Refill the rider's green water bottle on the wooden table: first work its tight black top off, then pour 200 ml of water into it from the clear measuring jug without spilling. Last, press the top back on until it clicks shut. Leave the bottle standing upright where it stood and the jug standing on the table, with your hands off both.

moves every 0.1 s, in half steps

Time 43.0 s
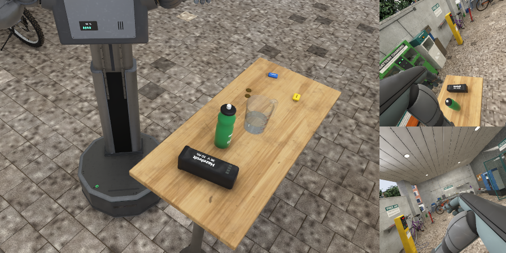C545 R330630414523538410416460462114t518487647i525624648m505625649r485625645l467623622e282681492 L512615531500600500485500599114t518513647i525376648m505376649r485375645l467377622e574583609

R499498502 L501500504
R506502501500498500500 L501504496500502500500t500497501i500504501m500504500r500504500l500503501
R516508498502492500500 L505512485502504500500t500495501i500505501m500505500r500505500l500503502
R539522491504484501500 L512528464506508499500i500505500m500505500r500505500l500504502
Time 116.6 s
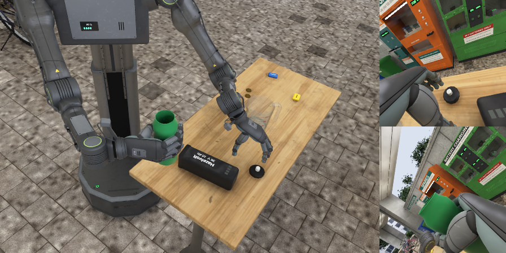C545 R499676429560500580580500440019t518534645i525575647m505567647r485574644l467597629e401688473 L576743457499599487403502524098t518502648i525386649m505386649r485385645l467385627e550719555

L556500458524530498500
L542502469520522497500
L528502479514516499500
hold
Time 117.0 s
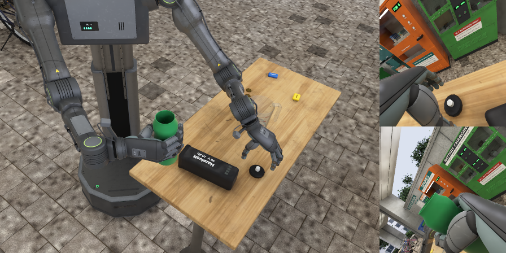C545 R499676429560500580580500440019t518534645i525575647m505567647r485574643l467597629e401688473 L583744452499600500407499536098t518502648i525386649m505386649r485385645l467385627e554713547

L503498497
hold
hold
hold
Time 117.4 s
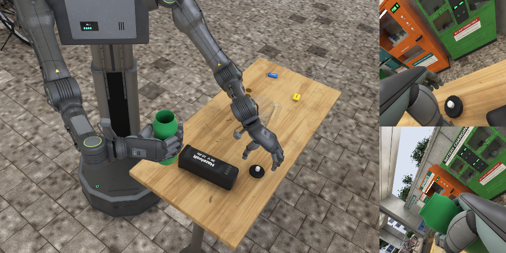C545 R499676429560500580580500440019t518534645i525575647m505567647r485574643l467597629e401688473 L584744452499600500407499537098t518502648i525386649m505386649r485385645l467385627e555713546

hold
hold
L499496502
hold
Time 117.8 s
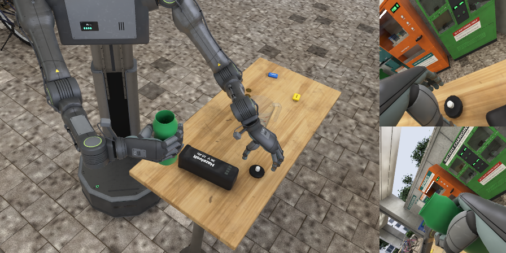C545 R499676429560500580580500440019t518534645i525575647m505567647r485574643l467597629e401688473 L584744452499600500407499537098t518502648i525386649m505386649r485385645l467385627e555713546

hold
L499508502t500498500i500503500m500503500r500503500l500503501
L500524502500500498500t500496500i500504500m500505500r500505500l500504502
L500540502i500504500r500505500l500503501
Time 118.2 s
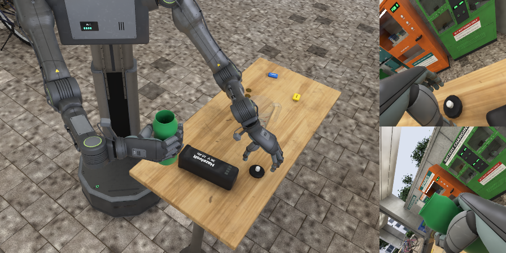C545 R499676429560500580580500440019t518534645i525575647m505567647r485574643l467597629e401688473 L584747452500600500407500537092t518499648i525390649m505390649r485389645l467388628e554713547

L501550504t500496500i500504500m500505500r500505500l500503501
L499548502t500496500i500505500m500505500r500505500l500504502
L499544502
L497532503t500501500i500499500m499500500
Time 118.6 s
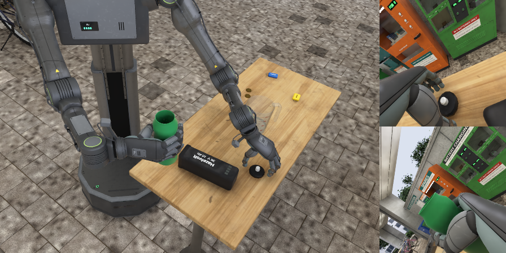C545 R499676429560500580580500440019t518534645i525575647m505567647r485574643l467597629e401688473 L584755452500600500407500537083t518495648i525394649m505395649r485394645l467392629e551717548

L499522502t500492500i500504500m500502499
Lt500500499i500501500m500501500
Lt500499500i500501500
Lt500502500i500499500
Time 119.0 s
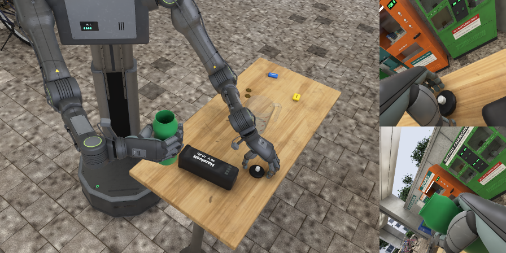C545 R499676429560500580580500440019t518534645i525575647m505567647r485574643l467597629e401688473 L584758452500600500407500537080t518493648i525396649m505396649r485394645l467393630e549718548

hold
hold
Lt500499500i500501500m500502500r500502500l500502500
Lt500496500i500504500m500505500r500505500l500506500
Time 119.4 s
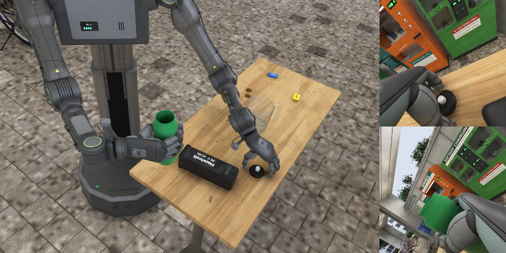C545 R499676429560500580580500440019t518534645i525575647m505567647r485574643l467597629e401688473 L584758452500600500407500537080t518494648i525395649m505396649r485395645l467394630e549718548

Lr500505500
Lt500496500i500505500m500505500r500505500l500505500
Lt500496500i500505500m500505500r500505500l500506500
Lt500496500i500505500m500505500r500505500l500506500
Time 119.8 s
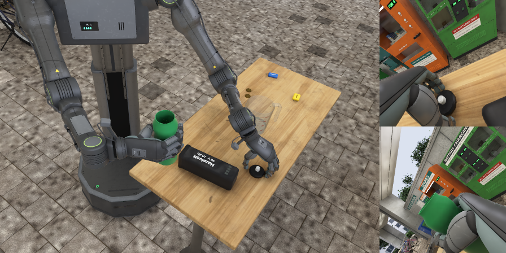C545 R499676429560500580580500440019t518534645i525575647m505567647r485574643l467597629e401688473 L584758452500600500407500537068t518488648i525402649m505403649r485402645l467403630e549718548

Lt500496500i500505500m500505500r500505500l500506500
Lt500496500i500505500m500505500r500505500l500506500
Lt500496500i500505500m500505500r500505500l500506500
Lt500496500i500505500m500505500r500505500l500506500
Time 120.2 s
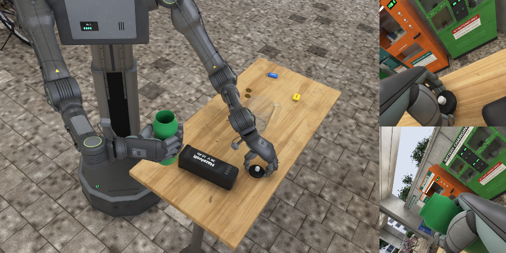C545 R499676429560500580580500440019t518534645i525575647m505567647r485574643l467597629e401688473 L584758452500600500407500537059t518485648i525407649m505409649r485408645l467409630e549718548

Lt500500499i500505500m500505500r500505500l500506500
Lt501491499i500504499m500502499r500505500l500501500
Lt502471495i500513498m500506498
Lt504453488i499521495m500510497
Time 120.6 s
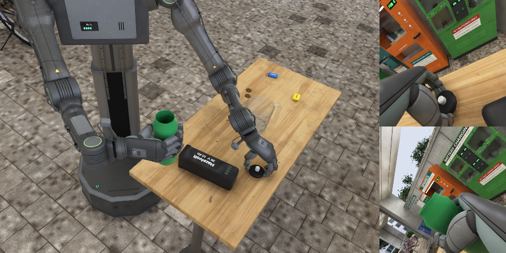C545 R499676429560500580580500440019t518534645i525575647m505567647r485574643l467597629e401688473 L584758452500600500407500537054t518482648i525409649m505410649r485414645l467413630e549718548

Lt504451485i499525494m500513496
Lt504452484i499529492m500517495r500501500
Li500530492m501518495r500503500l500502500
hold
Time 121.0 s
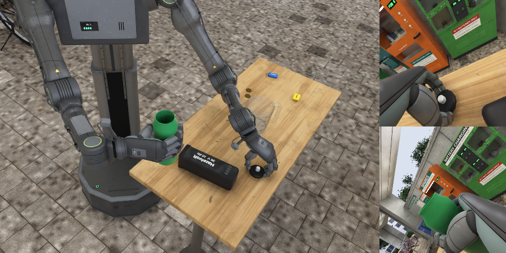C545 R499676429560500580580500440019t518534645i525575647m505567647r485574643l467597629e401688473 L584758452500600500407500537053t518479648i525408649m505409649r485416645l467413630e549718548

hold
hold
R492508500496502501500 L499488502
R484524494493504504500 L495478503
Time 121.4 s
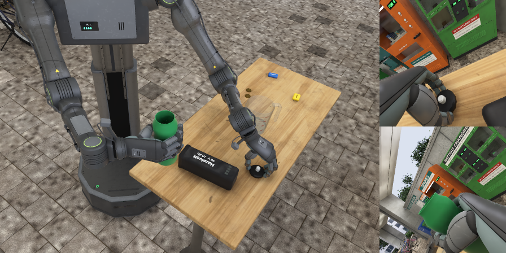C545 R499677428560501580580500440019t518534645i525575647m505567647r485574643l467597629e401688473 L584757452500600500407500537053t518479648i526408649m505409649r485417645l467414630e550718548

R473550482485510508500 L482462504498504499500
R462574472478514511500 L465452506494510499500
R455594466475516514500 L441446510490520500500
R450604463471518515500 L420442511486528501500
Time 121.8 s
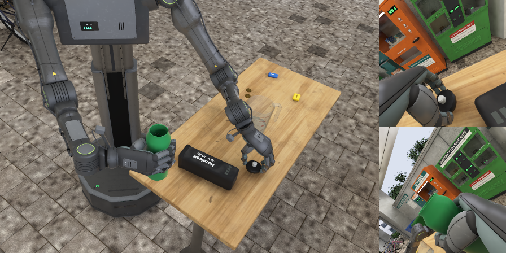C545 R495689424565512575576498435019t518534645i525575647m505567647r485574643l467597629e397692474 L580751453500600497409502542053t518479648i526408649m505409649r485417645l467414630e551718551

R450608463469520516500 L412436502484532502500
R450610465469520518500 L413430488482530502500
R450606465471520517500 L422428459484524504500
R453598466473518517500 L427432433485520506500
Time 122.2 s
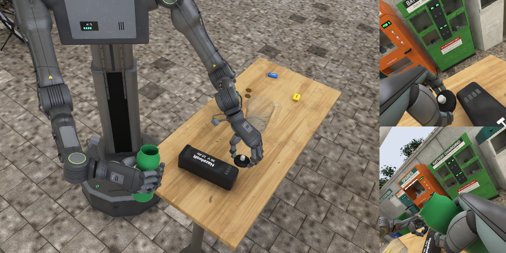C545 R486711416572532562567492426019t518534645i525575647m505567647r485574643l467597629e391698476 L564738449498599486418506557053t517479648i526408649m505409649r485417645l467414630e549719553

R463578474479514513500 L423442418487516507500
R474552484483510508500 L412450416487516507500
R484526494 L399460429490518509500
R492508500495502503500 L388462442489520507500
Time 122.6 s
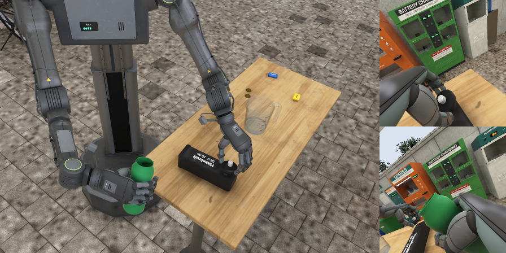C545 R482721412573540555563489423019t518534645i525575647m505567647r485574643l467597629e388702478 L549731435492598480424507565053t517479648i526408649m505409649r485417645l467414630e542720541

L382456454489522507500
Rt502537487m500493498r501493498 L379448459489524505500
L380438463488526503500
L381432467488526503500t506453484i498530492
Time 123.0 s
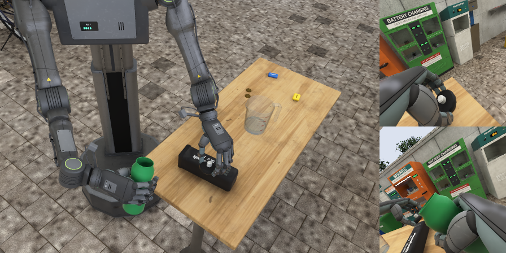C545 R482721412573541555563489423019t519534645i525575647m505567648r485574643l467597629e388702478 L531723428487596476433509573053t517479648i526408649m505409649r485417645l467414630e529723531

L386426470488526501500
L387422474490526500500
L389418475488526501500
L388416477488526501500
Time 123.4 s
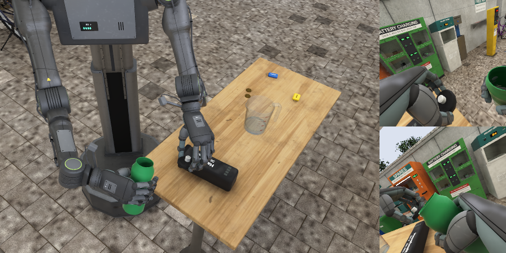C545 R482721412573541555563489423019t519534645i525575647m505567648r485574643l467597629e388702478 L509709422482594472446515583053t518479648i525408649m505409649r485417645l467414630e517723521

L388416479488526501500
L391416481488526501500
L395416484488524501500
L402422486488524501500
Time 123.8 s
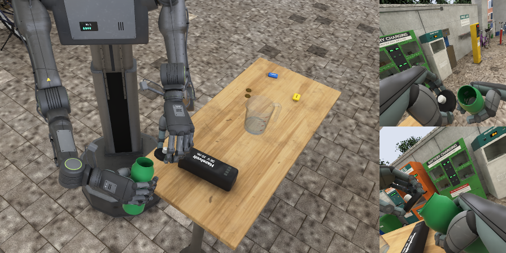C545 R482721412573541555563489423019t519534645i525575647m505567648r485574643l467597629e388702478 L491695418477592468459521589053t518479648i525408649m505409649r485417645l467414630e505719511

L422438492492518500500
L443456495494514499500
L469474499
L486488501
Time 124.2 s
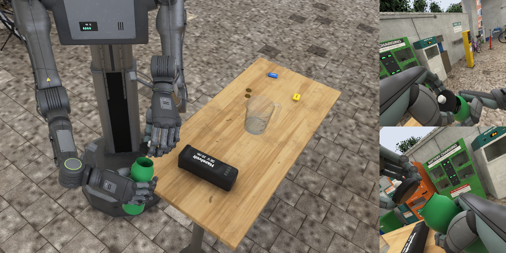C545 R482721412573541555563489423019t519534645i525575647m505567648r485574643l467597629e388702478 L481688417475591467466524591053t518479648i525408649m505409649r485417645l467414630e497716505

hold
hold
hold
L495506497
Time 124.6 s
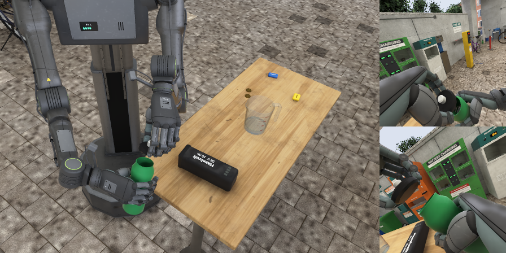C545 R482721412573541555563489423019t519534645i525575647m505567648r485574643l467597629e388702478 L481688417475591467466524591053t518479648i525408649m505409649r485417645l467414630e497716505

L493516489
L492524485
L490528484
L491526488
